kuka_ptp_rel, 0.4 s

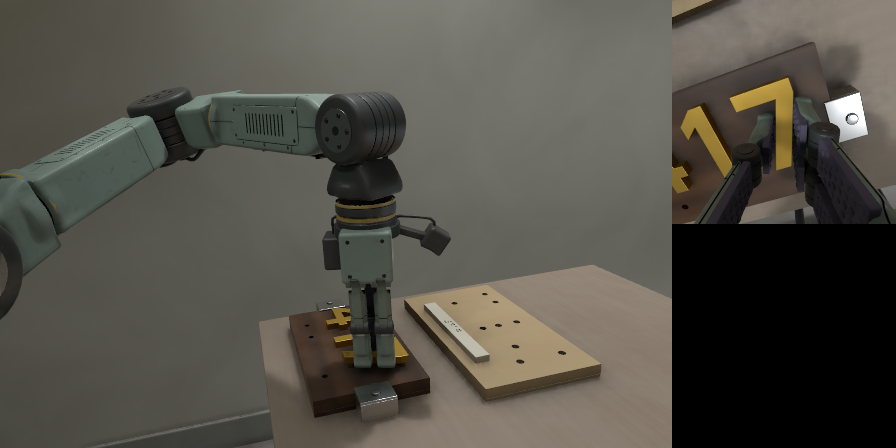R joints -55 106 84 121 73 87 -39, 630 -51 46, 0 0 -100, -45 -89 0, 12. Torso joints 562. Camera 452 -486 320, 30 92 -26, 94 -33 -8

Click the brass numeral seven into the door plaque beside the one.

PTP_REL {A1 0.72, A2 -1.65, A3 3.31, A4 0.40, A5 2.93, A6 -1.90, A7 -0.46}
GRIP(0.3)
